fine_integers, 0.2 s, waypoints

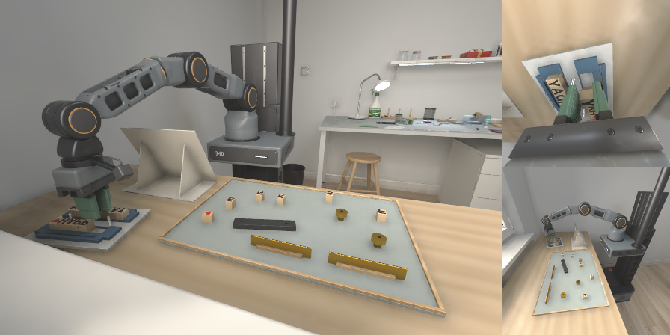R 677 -99 67, 0 0 -100, 99 17 0, 23. Base. Camera 996 362 312, -89 -31 -33, -32 95 -1
67746,-9858,6657,-20197,-24019,28,2285,0,0,0

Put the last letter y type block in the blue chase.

67746,-9858,5657,-20182,-24055,13,0,-2,3,6
